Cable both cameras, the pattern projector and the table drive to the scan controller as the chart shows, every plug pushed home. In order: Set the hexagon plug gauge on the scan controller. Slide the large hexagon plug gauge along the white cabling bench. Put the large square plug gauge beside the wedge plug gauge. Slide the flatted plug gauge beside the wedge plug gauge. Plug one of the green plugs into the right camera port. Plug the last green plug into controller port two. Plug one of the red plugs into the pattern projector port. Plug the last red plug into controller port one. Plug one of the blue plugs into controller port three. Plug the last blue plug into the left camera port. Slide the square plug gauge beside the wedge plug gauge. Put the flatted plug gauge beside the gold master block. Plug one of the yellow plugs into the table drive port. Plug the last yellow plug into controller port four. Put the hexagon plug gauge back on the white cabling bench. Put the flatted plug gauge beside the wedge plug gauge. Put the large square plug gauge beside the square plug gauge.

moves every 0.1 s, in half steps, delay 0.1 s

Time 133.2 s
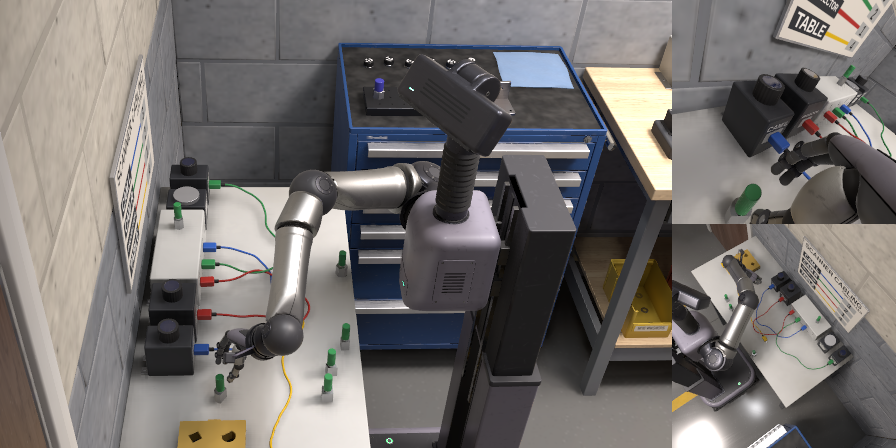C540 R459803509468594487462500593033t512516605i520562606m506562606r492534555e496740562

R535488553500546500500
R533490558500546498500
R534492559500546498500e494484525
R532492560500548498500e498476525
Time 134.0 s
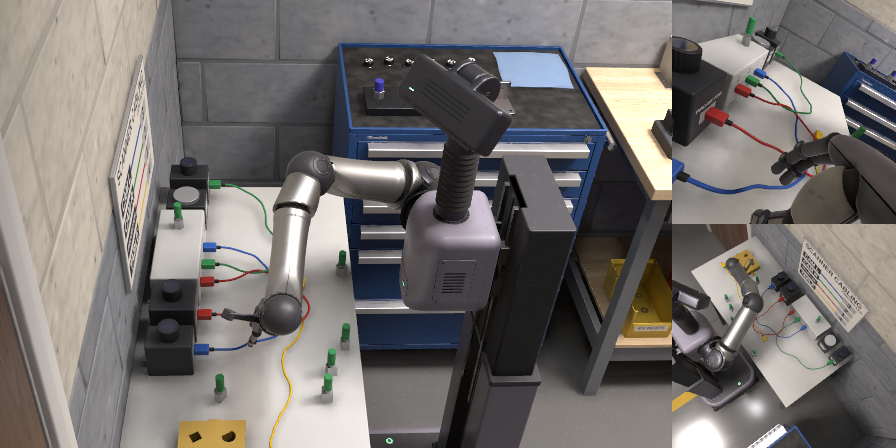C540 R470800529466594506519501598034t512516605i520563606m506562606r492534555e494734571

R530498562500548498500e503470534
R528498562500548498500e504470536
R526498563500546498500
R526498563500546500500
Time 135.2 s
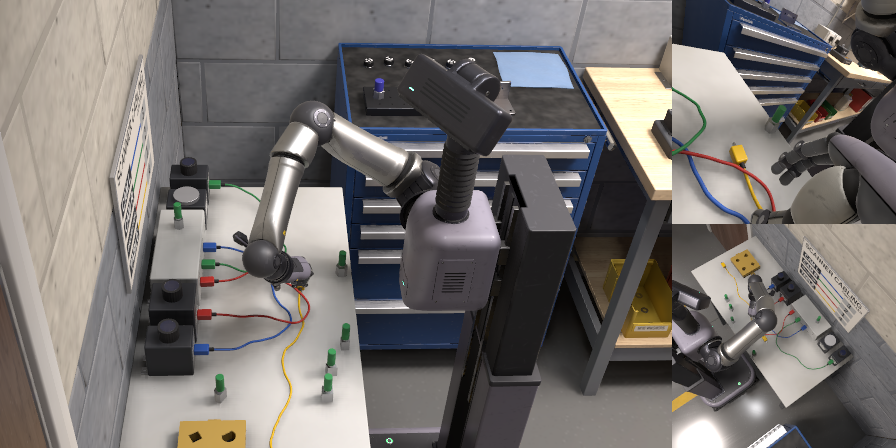C540 R485800565484595528588501548034t512516605i520563606m506562606r492534555e495724598

R521504555500546500500
R518504548500546500500
R514504538500546500500
R511506531500544498500
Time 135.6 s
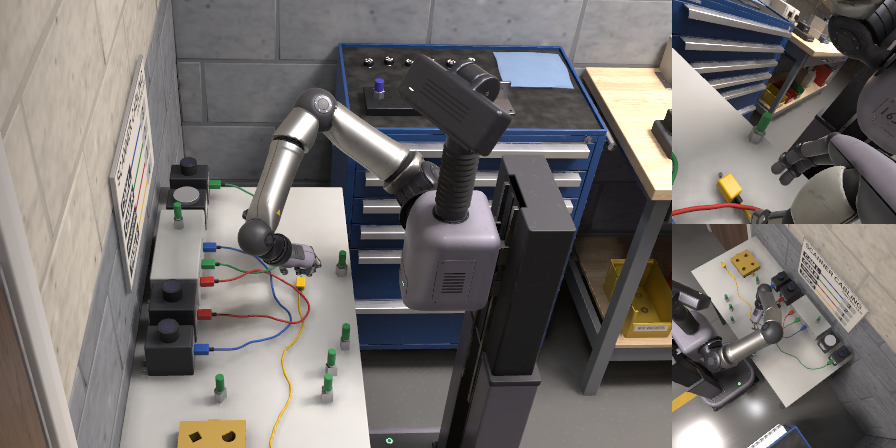C540 R489801575493595531598501520034t512516605i520563606m506562606r492534555e496725612

R507506519500536498500
R504504510
R502500502502508500500
hold
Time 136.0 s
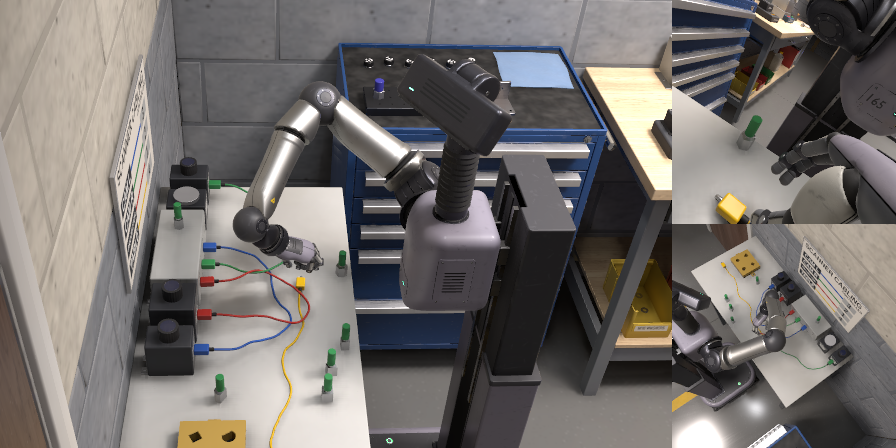C540 R491802580501595532600499498034t512516605i520563606m506562606r492534555e498726618

hold
hold
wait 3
R501498496
hold
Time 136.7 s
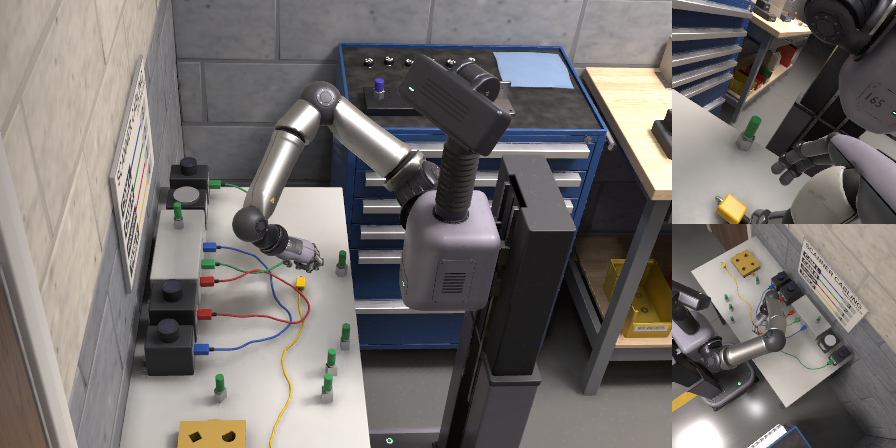C540 R491802580501595533600500497034t512516605i520563606m506562606r492534555e498725618

hold
hold
R502520512t500501500i500498500m500499500
R504542526t501507499i499495499m499496499
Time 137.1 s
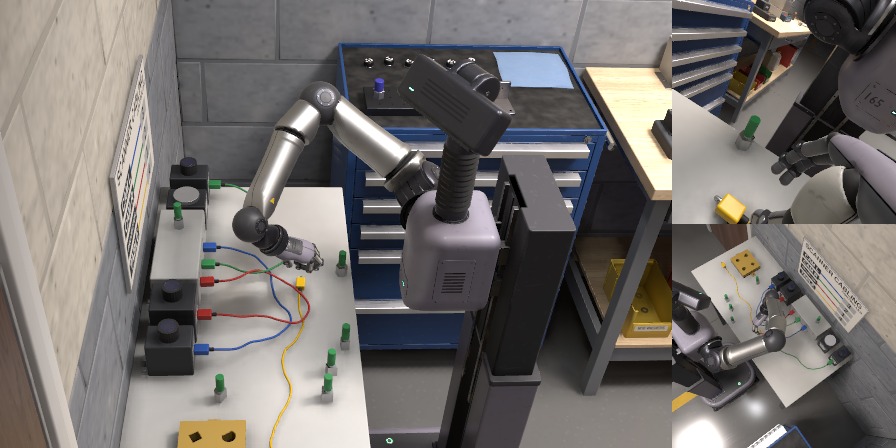C540 R491802579501595533600500497034t512516605i520563606m506562606r492534555e498725618

R504568528t500503500i500497500m500497500
R503580520t501509498i499495499m500495498
R502576510t500499500i500501500m500501500
R500560502i500501500m500501500
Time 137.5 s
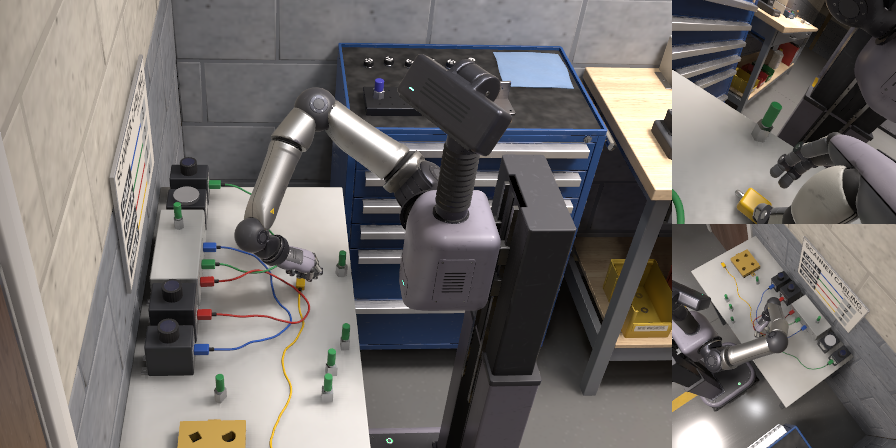C540 R491814584502594533600499497023t513522604i520558605m506558605r492534555e496730620

R502536500
hold
hold
Rt500503500i500496500m500497500
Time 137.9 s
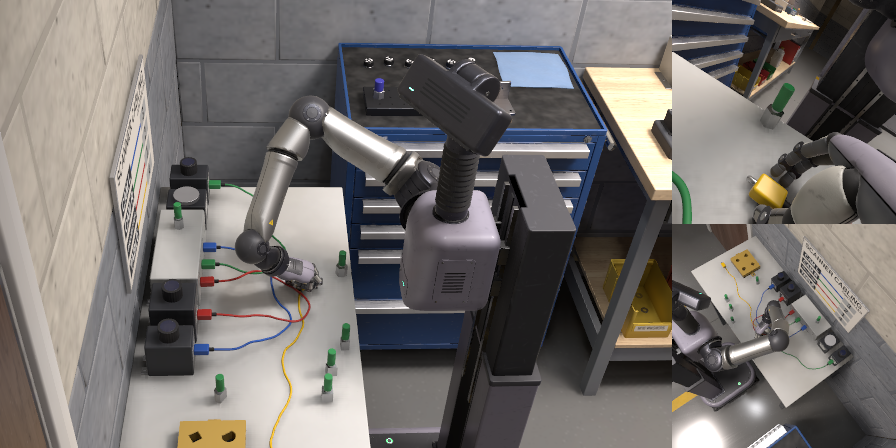C540 R491820584502594533600499497027t513519604i520560605m506559605r492534555e493734618

Rt500508500i500492500m500493500
Rt500508499i500496500m500497500
Rt501518495i499492498m499492498r500500498
Rt503527488i498487495m499488495
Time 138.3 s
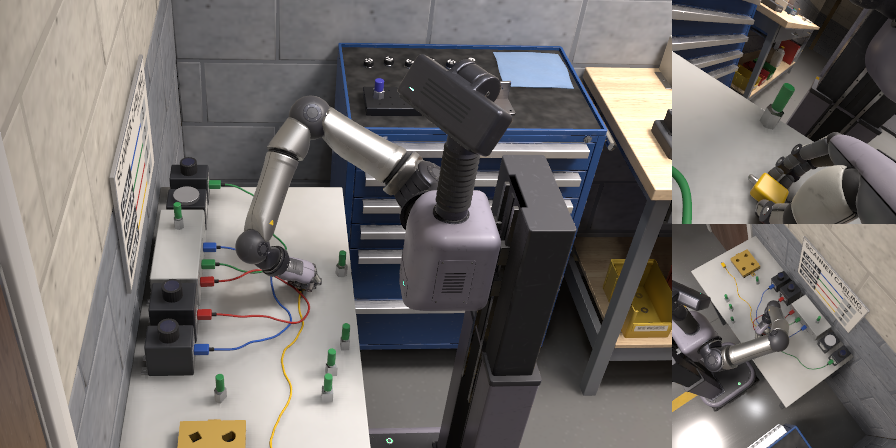C540 R491820584502595533600499497018t513525604i520555606m506555604r492534555e493734618

Rt503528487i498486494m499487494r500500497
R500496498t504527487i498485494m499486494
R497474496r500500498
R495446495500498500500t502520492i499488496m499489496r500500498
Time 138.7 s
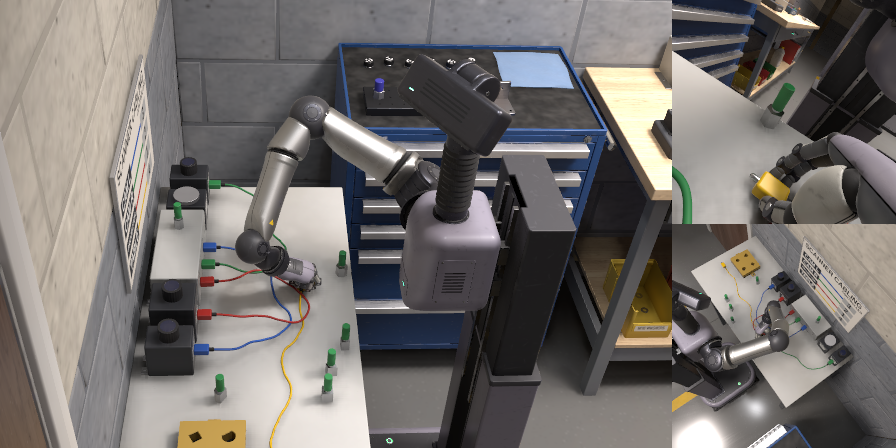C540 R491820584502595533600499497014t513528603i520555605m505554604r492534552e493734618

R491412493500490500500t502518493i499489497m500490497r500500498
R483390495500478500500r500500498
R473376496500466500500m500490496r500500498
R464374500500458500500t502521491i498488496m499488495r500501498
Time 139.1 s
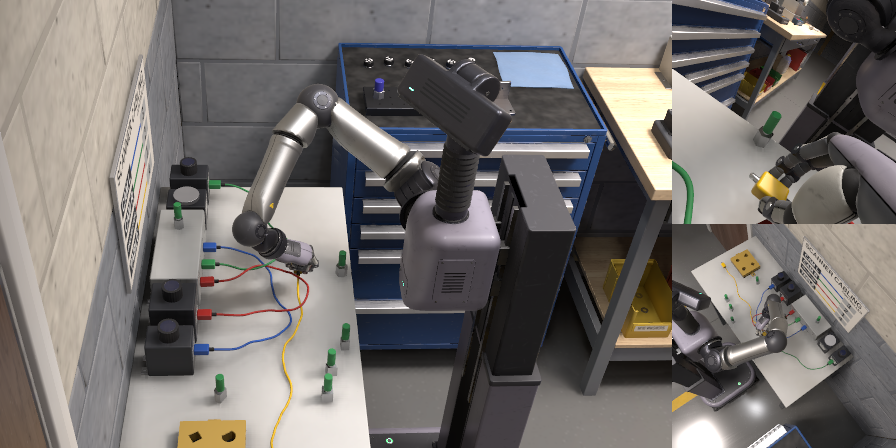C540 R489804584499595532600500505015t513527603i520555605m506555605r492534550e497728619

R456374505500454500500t503524489i498486495m499487494
R449378510502454500500t504527487i498485494m499486493
R440382520502454500500r499501499e529454481
R433388527502454500500i497485495e538446470
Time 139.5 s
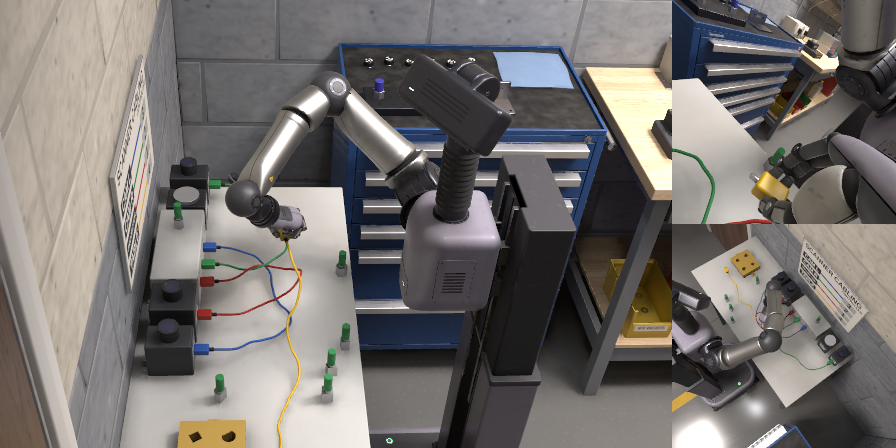C540 R480782585490595530594500533014t513528603i521554605m505554605r492535548e503719618

R427398540502454500500e543442467
R425412552500454502500e544450469
R424436571500452502500e541460479
R425466587500452502500e536472494
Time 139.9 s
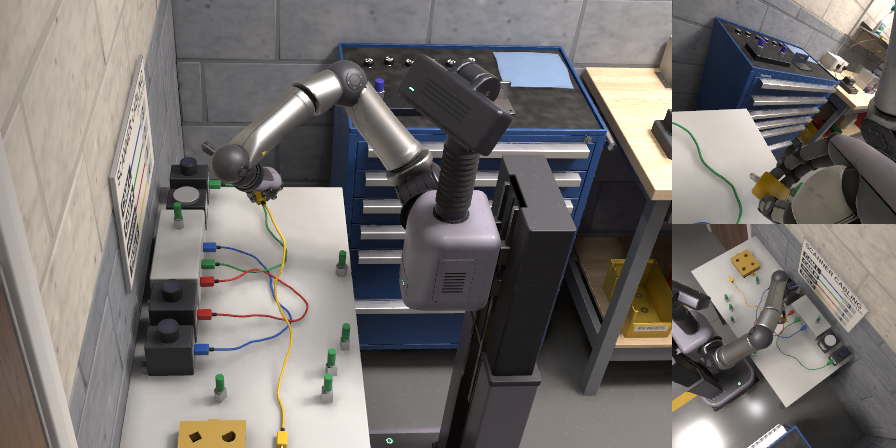C540 R466764592482595526581500558014t513528603i519555605m505554604r491535547e509710613

R435504601502452500500e524488523
R448538607502452500500
R464568605502452502500
R475588599502452502500
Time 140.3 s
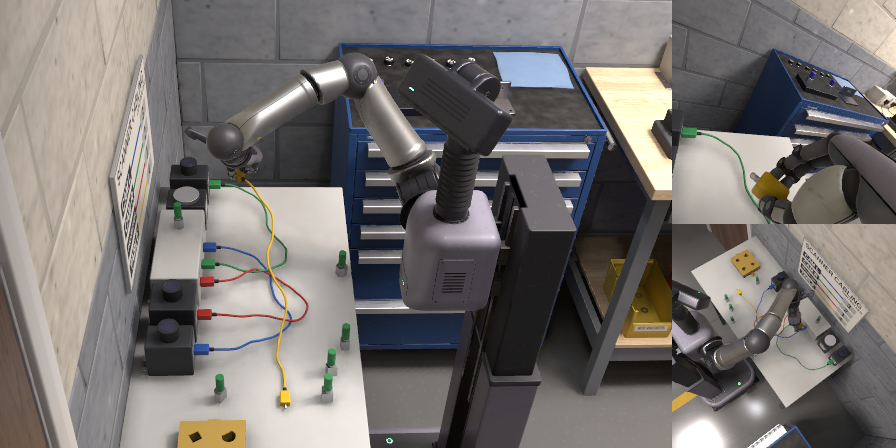C540 R455766610475595519561500579014t513528603i519555605m505554604r491535547e514707616

R486600591500452502500e514540589
R493608584500452500500e516546587
R498614577500454500500t502526488r500501499e517550580
R499618569500454500500
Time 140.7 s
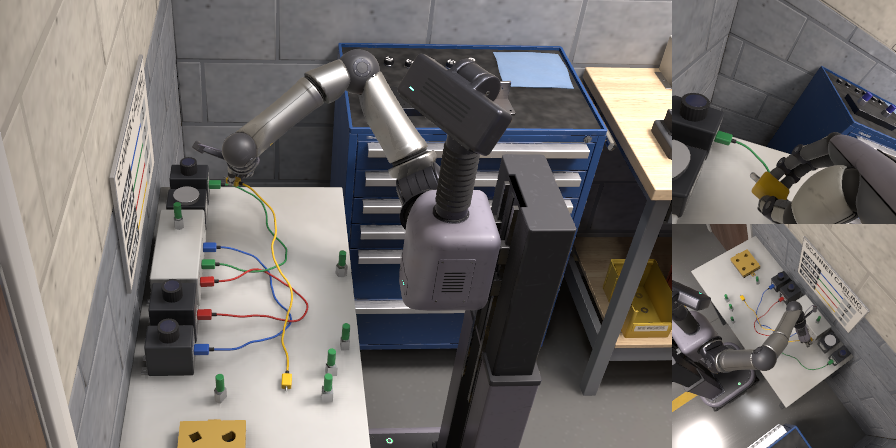C540 R452784627470595512535500594014t513528603i519555605m505554604r491535547e517713631

R499616557500452500500
R497612547500452500500
R495594531500458500500
R491570518500464500500
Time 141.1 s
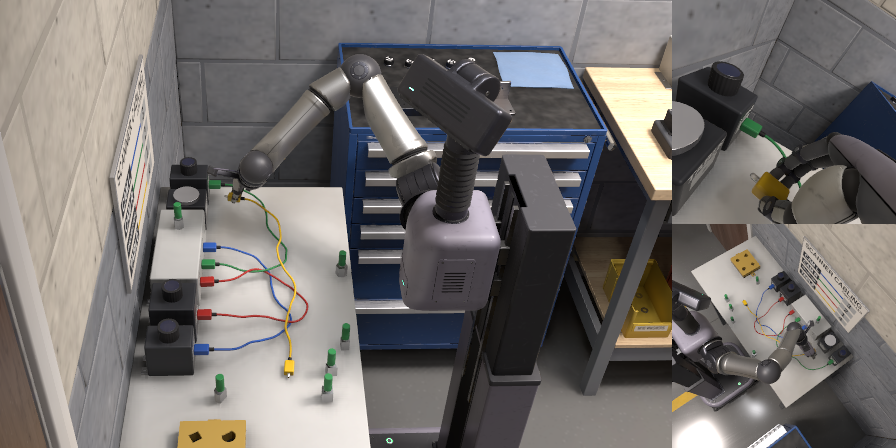C540 R451804637468595503507499600014t513528603i519555605m505554604r491536546e519722642

R493540507500478500500
hold
Rt501524490i499486495m500488495
Rt500518493i500489496m500491496
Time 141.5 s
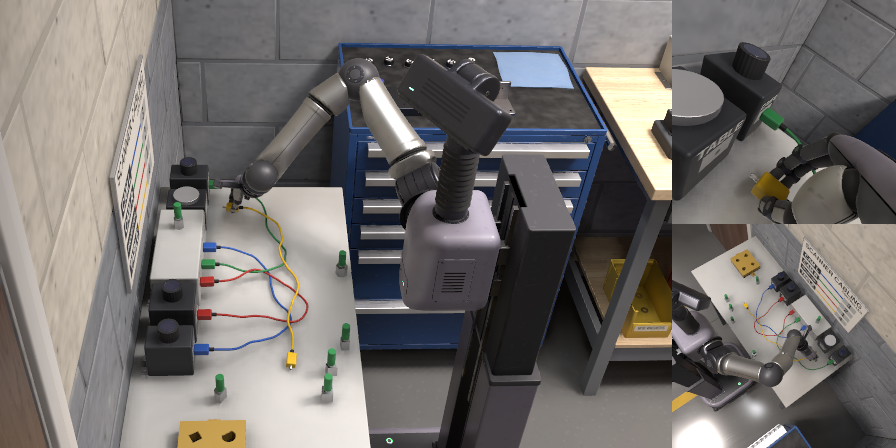C540 R450811639468595499494499600014t513528603i519555605m505554604r491536546e518726645

R500498498
Ri499490497
Ri498491497
hold
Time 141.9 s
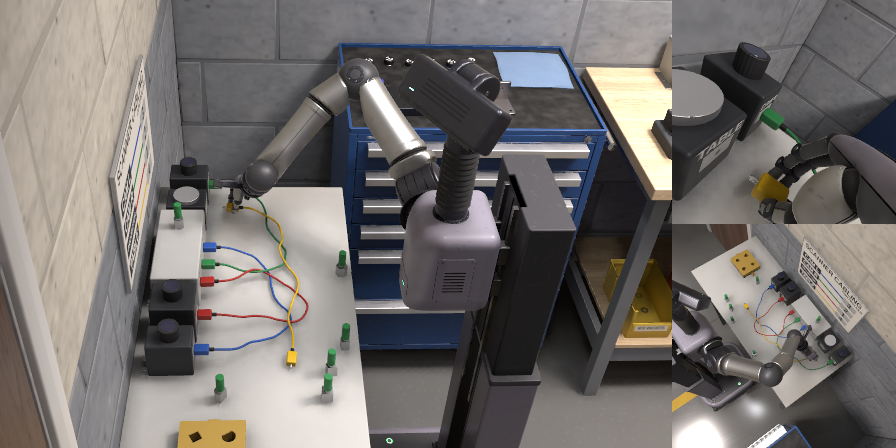C540 R450811639468595499494500600015t511527604i520554605m506554604r491536546e518726645

hold
R487498496
R473498496500502498500
R463498494499504496500
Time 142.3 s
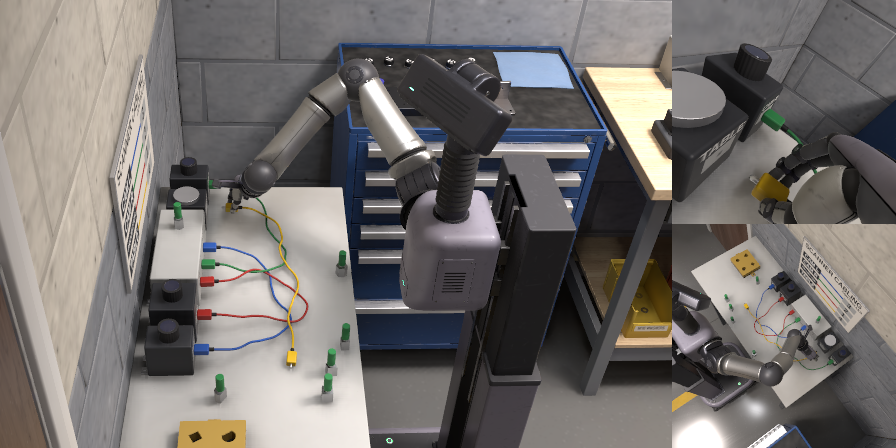C540 R448811639468595499495500600015t511527604i519554605m506554604r491536546e518726644

R463496494499504496500t503519493m499490496
R469496495499504496500t503522491i499489497m499489496
R475496498t504525489i499488496m499487495
R479498497t503522491i499489497m500489496
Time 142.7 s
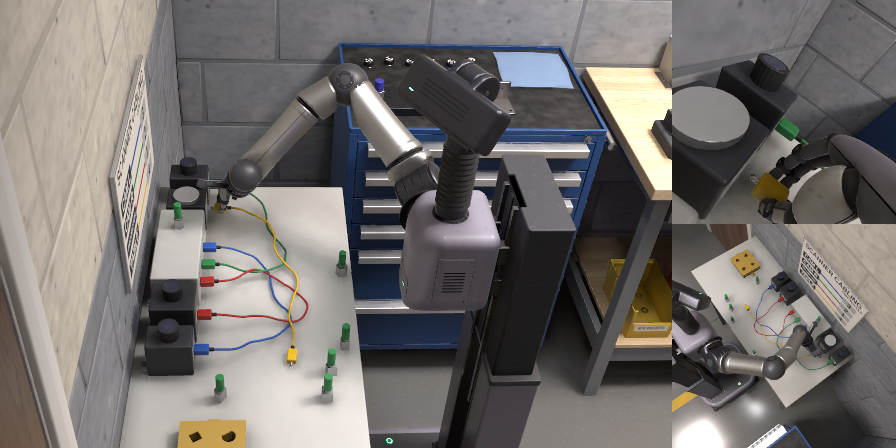C540 R442811638471596499497500600015t512527604i520554605m505554605r491536546e513727641

R483498497t502519493i499491497m500490496
R489498498
Rt503522491i498490497m499489495
Rt505525489i498488496m499487494
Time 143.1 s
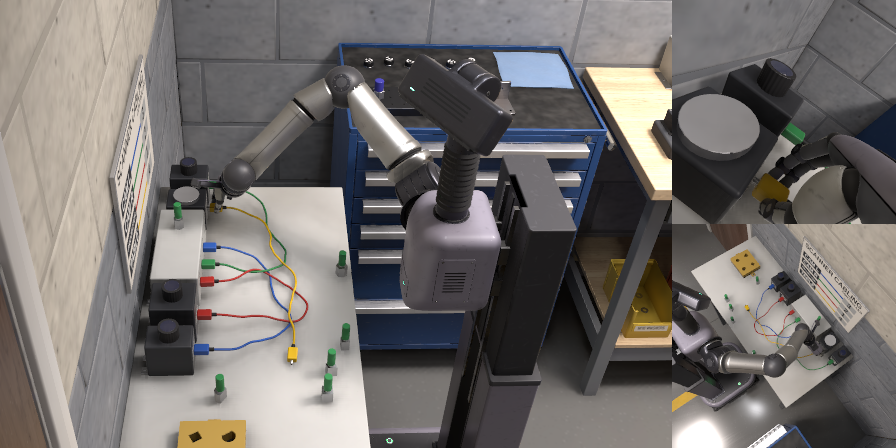C540 R440811638471596499498500600015t511527604i520554605m506554605r491536546e510727639

Rt506528487i498487495m499486493
hold
hold
R493500495500506502500
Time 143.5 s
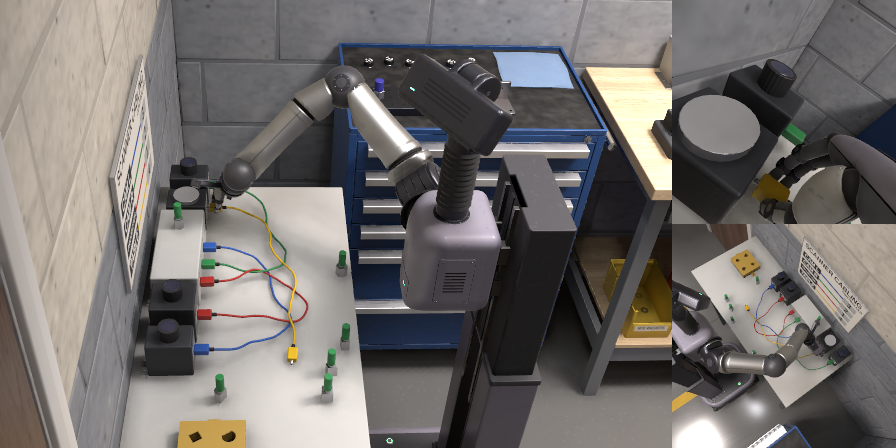C540 R439811638471596499497500600014t511527604i519553605m505554604r491536546e510727639

R487500492500510502500
R482500491500512500500
R480500489500508500500
R478500489
